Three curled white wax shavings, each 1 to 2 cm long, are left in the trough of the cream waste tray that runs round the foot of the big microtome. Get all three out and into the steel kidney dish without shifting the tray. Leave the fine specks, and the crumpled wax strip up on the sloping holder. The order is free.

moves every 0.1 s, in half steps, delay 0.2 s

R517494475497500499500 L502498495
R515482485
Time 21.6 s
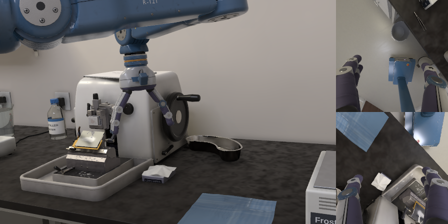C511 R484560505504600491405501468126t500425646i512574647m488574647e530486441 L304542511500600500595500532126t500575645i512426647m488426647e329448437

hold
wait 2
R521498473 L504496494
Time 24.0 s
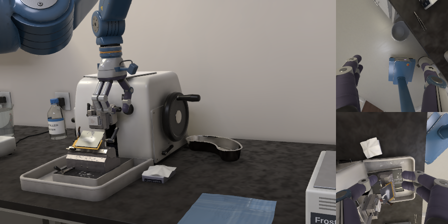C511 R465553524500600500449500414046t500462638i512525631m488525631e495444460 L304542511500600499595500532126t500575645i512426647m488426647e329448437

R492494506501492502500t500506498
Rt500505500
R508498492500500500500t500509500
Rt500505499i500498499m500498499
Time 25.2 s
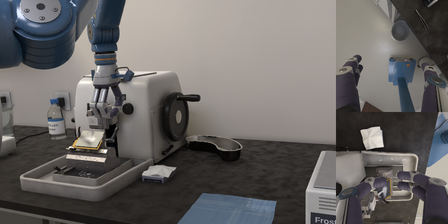C511 R461559528499600501459501409020t500481629i512518630m488518630e487447463 L304549511500600499595500532126t500575645i512426647m488426647e329454437

R508542492e463558530 L500542496e491596528
R508536492e462554528 L502536495e490592526
R508538492e462556528 L503538492e492592526
R506540493e462558528 L502540495e492594526
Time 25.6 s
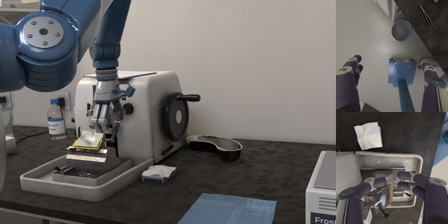C511 R461569528499600501459501409021t500481629i512518630m488518630e486457464 L303560512500600499595500532126t500575645i512426647m488426647e328464437

R506540493e462558528 L500540496e490594526
R506540493e464556527 L502540495e490594526
R506542493e464558527 L502542495e492594526
R506542493e463560530 L502544495e492596527
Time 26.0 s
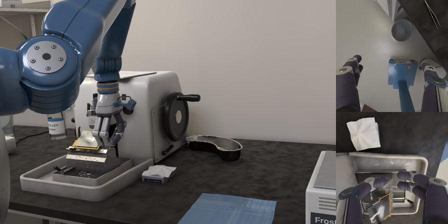C511 R461578528499600501458501409021t500481629i512518630m488518630e486466464 L303568511500600499595500532126t500575645i512426647m488426647e328473437

R506542493e464558527 L502542495e492594526
R506540493e464556527 L502540495e492592526
R506534493e465554524 L502534495e491590524
R506522493e466546522 L502522495e493580523
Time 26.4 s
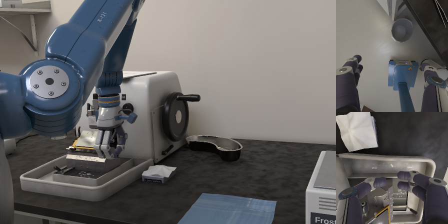C511 R461587528499600501458501409021t500481629i512518630m488518630e486475464 L304578511500600499595500532126t500575645i512426647m488426647e328482437

L502508495
R506500493
hold
hold
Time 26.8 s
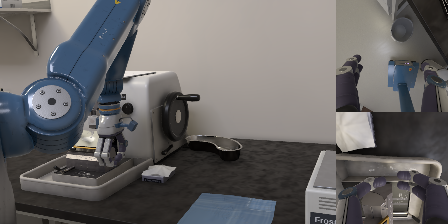C511 R461591528499600501458501409021t500481629i512518630m488518630e486482463 L304582511500600499595500532126t500575645i512426647m488426647e328489437

hold
R506518493
R504536494497500499500
R505544496
